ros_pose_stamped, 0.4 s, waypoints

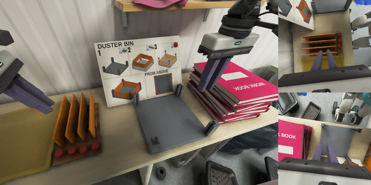R 383 -320 191, 0 0 -100, -1 100 0, 20. L 458 199 160, 5 -28 -96, -100 -9 -2, 20. Base. Head -15 42. Camera 151 -22 435, 72 -19 -67, -26 -97 0
right_pose: {position: {x: 0.3829, y: -0.3200, z: 0.1912}, orientation: {x: -0.004, y: 1.000, z: 0.001, w: 0.001}}
right_gripper: {position: 0.0204}
left_pose: {position: {x: 0.4582, y: 0.1992, z: 0.1600}, orientation: {x: 0.731, y: -0.667, z: 0.114, w: 0.088}}
left_gripper: {position: 0.0199}
base: {forward: 0.0000, left: 0.0000, turn_left: 0.000}
head: {pan: -0.263, tilt: 0.734}

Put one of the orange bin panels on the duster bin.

right_pose: {position: {x: 0.3707, y: -0.3323, z: 0.1945}, orientation: {x: -0.004, y: 1.000, z: 0.001, w: 0.001}}
left_pose: {position: {x: 0.4742, y: 0.1996, z: 0.1453}, orientation: {x: 0.840, y: -0.491, z: 0.222, w: 0.065}}
base: {forward: -0.0001, left: -0.0001, turn_left: 0.000}
